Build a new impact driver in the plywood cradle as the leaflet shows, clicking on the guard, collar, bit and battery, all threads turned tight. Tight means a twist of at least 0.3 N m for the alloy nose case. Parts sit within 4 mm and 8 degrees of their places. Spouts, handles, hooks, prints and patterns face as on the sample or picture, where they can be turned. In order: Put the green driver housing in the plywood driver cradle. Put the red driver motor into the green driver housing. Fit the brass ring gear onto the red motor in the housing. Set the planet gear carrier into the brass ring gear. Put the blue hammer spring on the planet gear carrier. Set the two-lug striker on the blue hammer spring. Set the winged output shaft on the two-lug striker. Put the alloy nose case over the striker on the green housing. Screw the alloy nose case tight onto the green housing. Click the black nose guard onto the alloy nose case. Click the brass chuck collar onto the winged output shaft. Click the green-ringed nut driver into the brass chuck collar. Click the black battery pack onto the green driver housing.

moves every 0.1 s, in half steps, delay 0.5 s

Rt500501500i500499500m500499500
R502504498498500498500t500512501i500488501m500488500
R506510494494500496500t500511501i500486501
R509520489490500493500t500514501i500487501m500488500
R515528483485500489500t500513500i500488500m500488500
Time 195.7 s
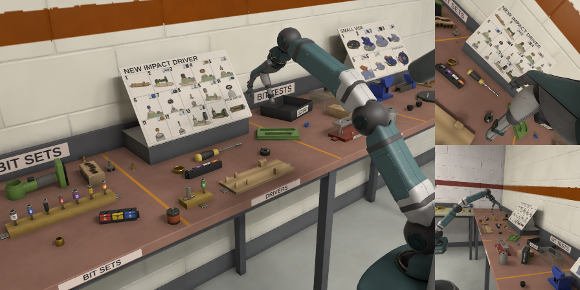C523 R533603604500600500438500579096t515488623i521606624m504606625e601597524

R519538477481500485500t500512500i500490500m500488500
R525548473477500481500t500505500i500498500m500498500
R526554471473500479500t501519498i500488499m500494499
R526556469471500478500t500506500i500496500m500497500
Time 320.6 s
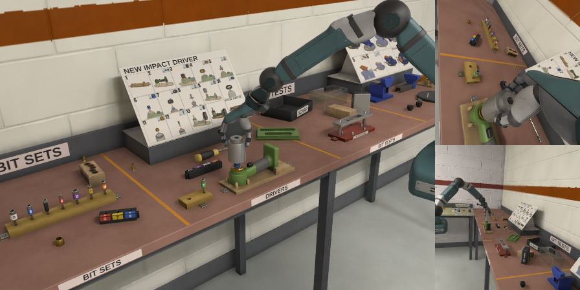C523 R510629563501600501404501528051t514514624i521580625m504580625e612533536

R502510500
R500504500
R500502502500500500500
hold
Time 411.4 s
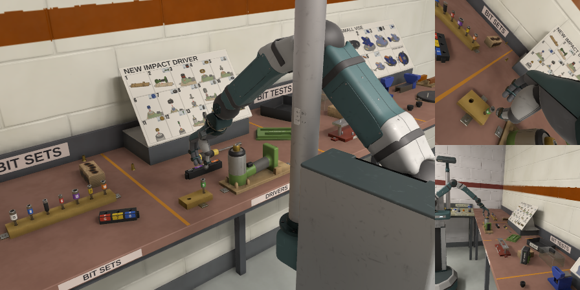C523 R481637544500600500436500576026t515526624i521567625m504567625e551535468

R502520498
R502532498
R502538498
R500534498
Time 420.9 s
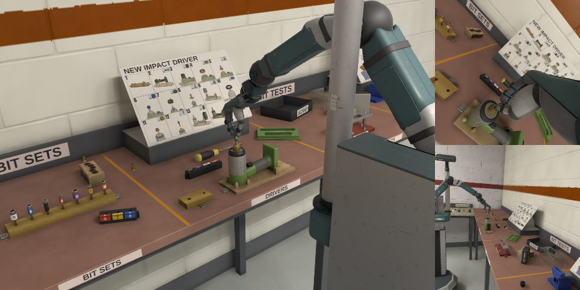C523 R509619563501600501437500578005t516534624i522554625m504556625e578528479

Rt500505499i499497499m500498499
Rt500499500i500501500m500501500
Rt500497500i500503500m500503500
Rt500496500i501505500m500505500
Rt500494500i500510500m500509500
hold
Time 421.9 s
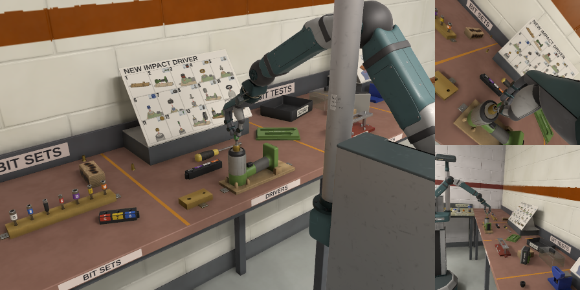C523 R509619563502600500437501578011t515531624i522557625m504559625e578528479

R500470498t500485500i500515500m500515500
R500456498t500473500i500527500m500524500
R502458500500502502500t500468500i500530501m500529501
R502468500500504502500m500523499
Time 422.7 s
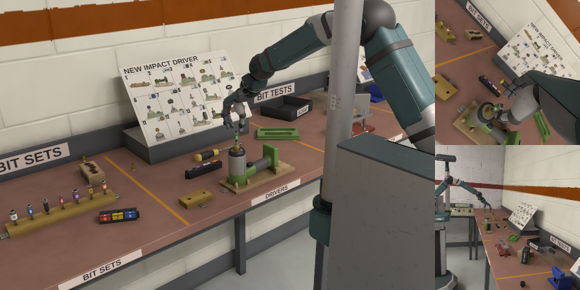C523 R509613562502600500437501578049t515515625i521579626m504579626e579526478

hold
hold
B502500500
B505500501
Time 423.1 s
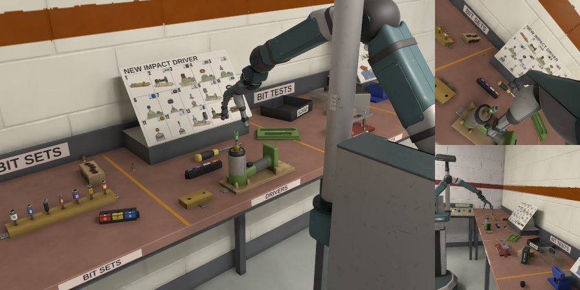C523 R509608562500600500439500579095t515491624i521601626m504602625e580525476

B509500503
B513500504
B517500505
B522500506
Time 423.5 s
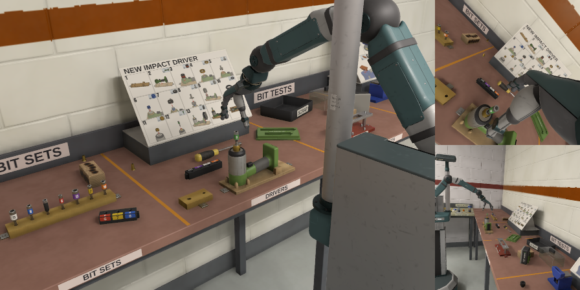C523 R509608563500600500439500579095t515492624i521602625m504602625e580525476

B526500507
B529500509
B533500510
B537500510
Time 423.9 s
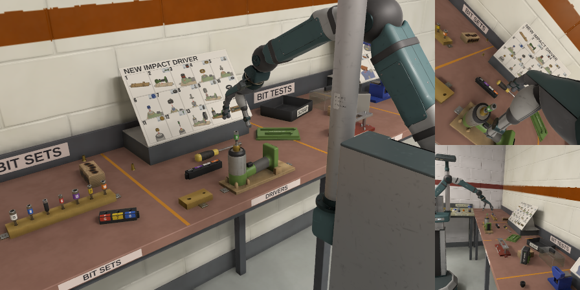C523 R511608564500600500438500579095t515492624i521602625m504602625e583525479

B540501511
B544501512
B547501511
B550501511
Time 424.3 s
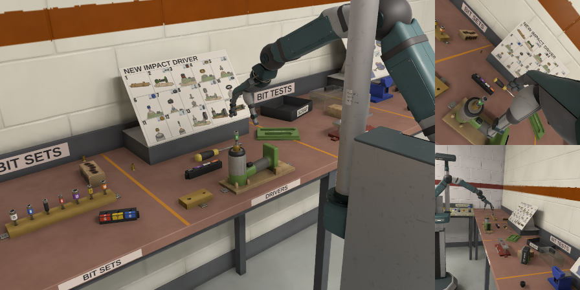C523 R517608569500600500437500577095t515492624i521602625m504602625e591525485

B553501513
B556501514
B559501514
B562501515
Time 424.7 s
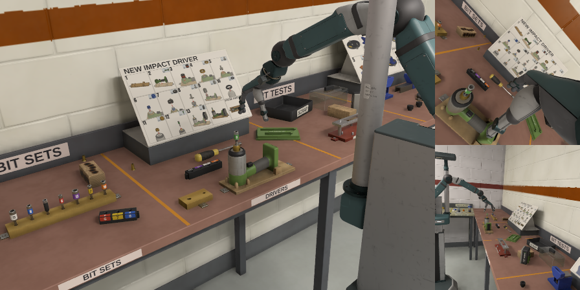C523 R526608577500600500434500575095t515492624i521602625m504602625e602525496

B564501516
B566501517
B568501517
B569501517
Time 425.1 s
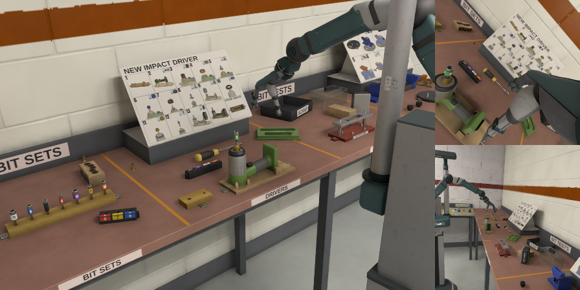C523 R538608589500600500431500572095t515492624i521602625m504602625e618525510

B570501518
B572501519
B573501519
B574501519
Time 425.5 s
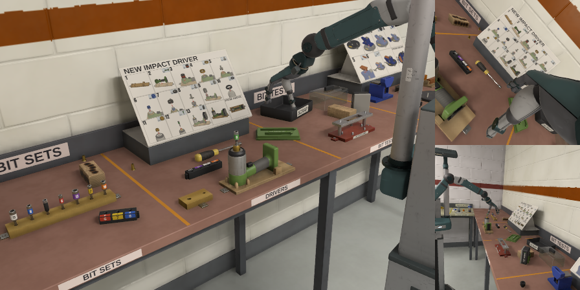C523 R552608604500600500427500569095t515492624i521602625m504602625e635525529

B574501519
B574502519
B575502520
B575501518
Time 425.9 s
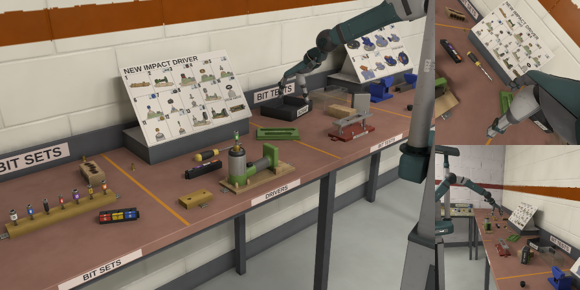C523 R566608620500600500424500565095t515492624i521602625m504602625e654525551

B575501517
B573501519
B573502520
B572502519
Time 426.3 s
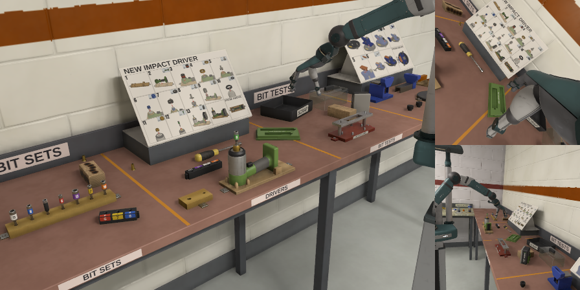C523 R580608639500600500420500560095t515492624i521602625m504602625e672525575

B571501517
B569501515
B567501517
B565501517
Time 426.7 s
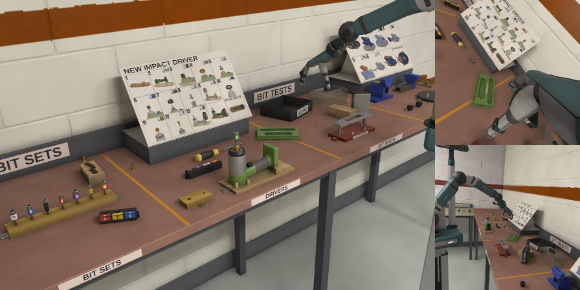C523 R594608659500600500417500555095t515492624i521602625m504602625e689525600

B563501516
B561501516
B559501515
B556501514
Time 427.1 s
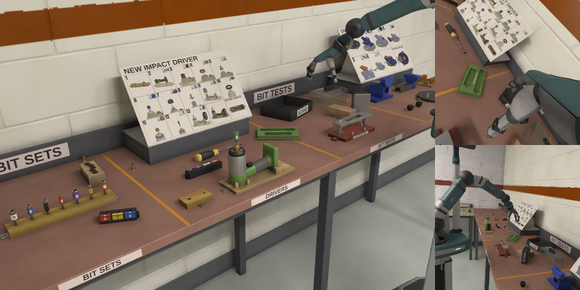C523 R605608678500600500414500551095t515492624i521602625m504602625e703525625

B553501513
B550501512
B547501511
B544501511
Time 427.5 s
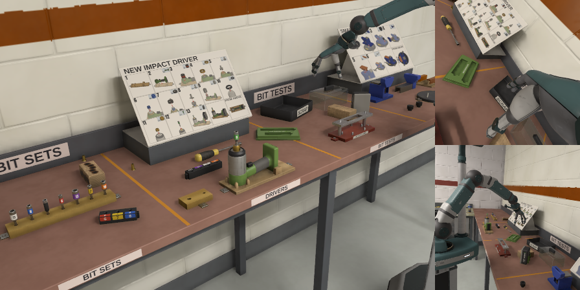C523 R614608696500600500411500546095t515492624i521602625m504602625e715525647

B540501510
B536501508
B533501507
B529501506
